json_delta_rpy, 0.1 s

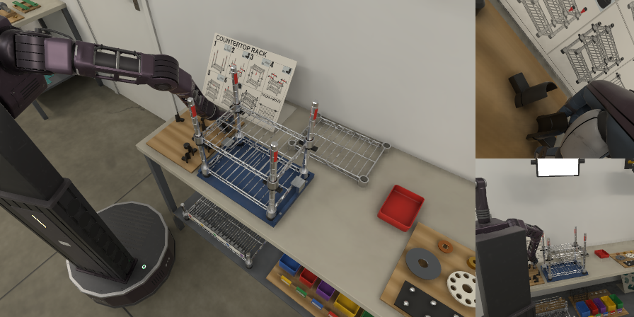R 402 -522 24, -13 -22 -97, 87 -50 0, 13, tips 13 21 104, 13 58 106, 5 37 63, -8 34 56, -18 32 50. Base. Camera -474 -854 934, 61 21 -76, 25 -97 -6

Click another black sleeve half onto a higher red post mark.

{"arm": {"position": {"x": -0.2, "y": -0.2, "z": -0.8}}}
